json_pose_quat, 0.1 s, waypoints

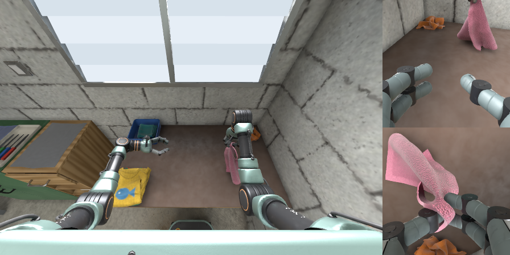R 532 -231 218, 2 -4 -100, 57 82 -2, 0, tips 0 -4 141, 12 6 144, -12 5 143. L 541 153 191, 20 -92 -34, -98 -21 0, 32, tips 0 25 146, 12 -24 146, -12 -24 146. Base. Head 0 50. Camera 131 0 858, 64 0 -77, 0 -100 0
{"right": {"position": [0.532, -0.231, 0.218], "rotation": [0.017, 0.300, 0.954, -0.014], "gripper": 0.000, "thumb": [0.000, -0.004, 0.141], "index": [0.012, 0.006, 0.144], "middle": [-0.012, 0.005, 0.143]}, "left": {"position": [0.541, 0.153, 0.191], "rotation": [0.361, 0.637, -0.515, 0.446], "gripper": 0.032, "thumb": [0.000, 0.025, 0.146], "index": [0.012, -0.024, 0.146], "middle": [-0.012, -0.024, 0.146]}, "base": [0.000, 0.000, 0.000], "head": [0.001, 0.874]}

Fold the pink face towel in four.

{"right": {"position": [0.542, -0.216, 0.232], "rotation": [0.027, 0.355, 0.934, 0.021], "thumb": [0.000, 0.017, 0.128], "index": [0.012, -0.013, 0.134], "middle": [-0.012, -0.011, 0.135]}, "left": {"position": [0.542, 0.153, 0.191], "rotation": [0.357, 0.637, -0.518, 0.445], "middle": [-0.012, -0.023, 0.146]}, "head": [0.001, 0.857]}
